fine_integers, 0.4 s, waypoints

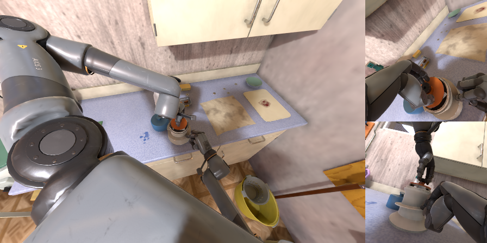R 410 169 61, 22 81 -55, 52 38 76, 0, tips 24 44 81, 24 50 125, 6 44 75, -13 40 67. L 424 234 156, -2 -2 -100, -94 -35 2, 38, tips 16 -19 123, 26 -73 125, 6 -76 124, -13 -41 60. Base. Head 30 54. Camera 112 36 647, 51 29 -81, 50 -87 0
40952,16895,6123,-9033,-25477,-14482,0,2364,4369,8056,2371,4982,12461,560,4398,7507,-1310,4023,6699,42409,23372,15592,25579,-17819,-32,3828,1610,-1935,12347,2585,-7254,12489,560,-7573,12446,-1333,-4119,5995,0,0,0,5231,9413

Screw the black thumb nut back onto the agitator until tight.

41034,16856,5572,-9073,-25520,-14364,0,2369,4410,8011,2370,5025,12410,560,4333,7503,-1264,3967,6720,42867,23866,15607,30940,-4844,-72,4239,1702,-1734,12338,2598,-7648,12439,560,-7653,12424,-1334,-4024,6533,-8,0,1,5227,9413
